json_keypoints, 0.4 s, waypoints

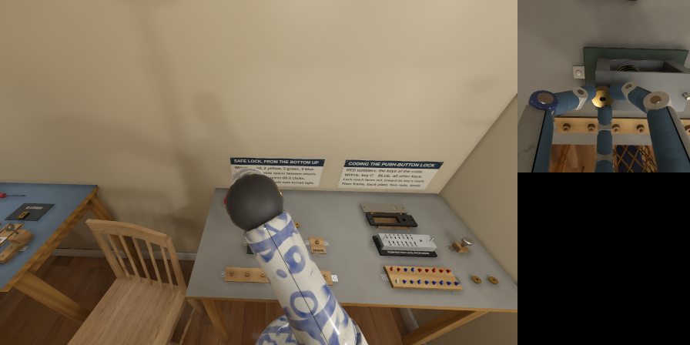R 517 186 87, 1 -1 -100, -48 -88 0, 18, tips 0 -18 145, 14 7 145, -13 9 145. Base. Camera 25 154 806, 77 3 -64, 4 -100 0
{"arm": {"points": [515.7, 186.4, 206.9, 525.8, 202.1, 86.9, 508.0, 169.1, 86.9], "thumb": [0.0, -18.3, 145.3], "index": [14.4, 6.8, 145.5], "middle": [-13.1, 9.3, 145.1]}, "base": [0.0, 0.0, 0.000]}

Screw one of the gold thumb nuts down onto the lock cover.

{"arm": {"points": [515.7, 186.9, 206.6, 528.6, 201.4, 86.6, 505.0, 170.4, 86.6], "thumb": [0.0, 9.6, 127.6], "index": [-18.5, -12.3, 118.7], "middle": [14.2, -15.4, 120.1]}, "base": [0.1, 0.0, 0.000]}
